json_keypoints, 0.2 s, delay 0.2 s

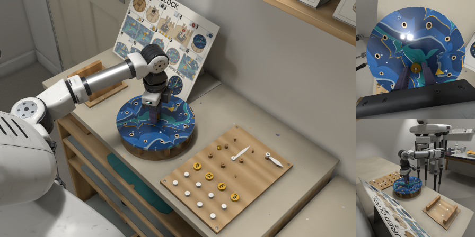R 767 158 71, 0 1 -100, 95 30 0, 32. Base. Camera 23 -420 1020, 58 39 -72, 57 -82 2
{"arm": {"points": [767.6, 157.3, 191.3, 742.7, 150.4, 71.3, 792.3, 165.8, 71.3]}, "base": [0.0, 0.0, 0.000]}

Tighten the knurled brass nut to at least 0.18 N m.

{"arm": {"points": [768.0, 157.8, 191.2, 757.9, 134.5, 71.1, 777.8, 182.5, 71.3]}, "base": [-0.1, 0.0, 0.000]}
